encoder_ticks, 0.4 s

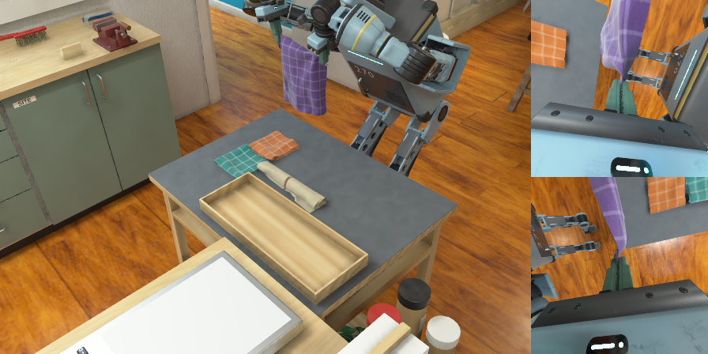R joints 148 44 -70 98 124 -107 -22, 442 -182 1131, 0 29 -96, 100 0 0, 2. L joints 148 21 -75 84 -50 104 -12, 439 41 1120, -22 -24 -94, -97 1 23, 3. Torso joints 307. Base. Camera 1586 1162 1890, -48 -62 -62, -76 65 -6
3730,2546,1249,3167,3457,836,1803,2,3731,2285,1190,3004,1475,3231,1913,3,307,0,0,2048

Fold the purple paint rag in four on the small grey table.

3738,2547,1244,3171,3452,810,1804,4,3717,2277,1184,3011,1473,3221,1920,5,307,0,0,2048
